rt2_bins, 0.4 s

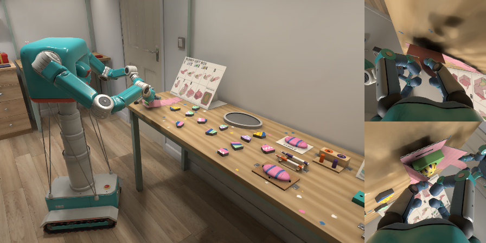R 525 18 65, 29 75 -59, 21 55 81, 6, tips 0 0 123, 19 0 91, 0 19 91, -19 0 91. L 471 116 67, 42 -68 -60, -6 64 -77, 11, tips 0 5 126, 19 0 91, 0 -20 91, -20 0 91. Base. Camera 514 -1501 615, 12 90 -42, 99 -13 1

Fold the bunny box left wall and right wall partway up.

0 120 142 129 134 126 128 243 128 127 129 128 128 128 128 128 128 128 128 128 136 113 129 123 124 129 249 128 126 127 128 128 128 128 128 128 128 128 128 128 128 128
